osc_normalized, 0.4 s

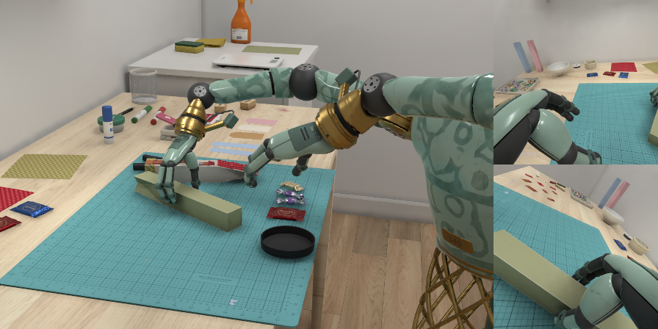R 389 -441 33, -6 23 -97, 96 26 1, 45, tips 12 10 105, 18 67 106, 3 67 105. L 389 -131 185, -10 -57 -82, -98 17 0, 59, tips 12 -4 104, 18 -75 106, 3 -75 105. Camera 862 565 517, -49 -80 -36, -86 52 2

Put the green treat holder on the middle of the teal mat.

[-0.040, 0.025, 0.372, 0.000, 0.000, 0.000, -0.49, 0.000, -0.014, 0.000, 0.000, 0.020, 0.000, 0.000, 0.026, 0.000, 0.000, 0.000, 0.000, 0.000, 0.000, 0.000, -0.46, 0.000, 0.000, 0.000, 0.000, 0.000, 0.000, 0.000, 0.000, 0.000]
